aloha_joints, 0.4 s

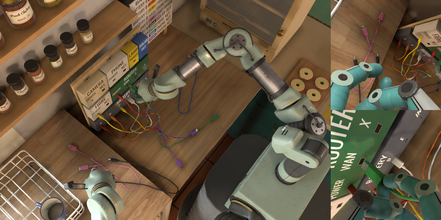R joints 115 10 -126 93 -123 61 77, 639 -25 169, 59 2 -81, -81 0 -59, 13, tips 0 28 99, 8 0 144, -8 0 144. L joints 128 77 -107 121 -108 77 0, 486 339 298, 58 -27 -77, 70 -32 64, 20, tips 0 -28 100, 12 -7 146, -11 -7 146. Torso joints 388. Base. Camera 148 435 1333, 27 -36 -89, -77 -64 2
[2.232, 1.352, -1.869, 2.114, -1.893, 1.342, -0.003, 0.14, 0.000, -0.028, 0.100, 0.012, -0.007, 0.146, -0.011, -0.007, 0.146, 2.003, 0.166, -2.200, 1.625, -2.153, 1.067, 1.338, 0.09, 0.000, 0.028, 0.099, 0.008, 0.000, 0.144, -0.008, 0.000, 0.144, 0.388, 0.000, 0.000, 0.000]

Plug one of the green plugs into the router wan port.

[2.231, 1.352, -1.869, 2.114, -1.893, 1.342, -0.003, 0.14, 0.000, -0.029, 0.102, 0.012, -0.008, 0.146, -0.011, -0.007, 0.146, 1.967, 0.159, -2.186, 1.546, -2.123, 1.038, 1.288, 0.07, 0.000, 0.028, 0.099, -0.006, -0.002, 0.136, 0.006, -0.001, 0.136, 0.388, 0.000, 0.000, 0.000]
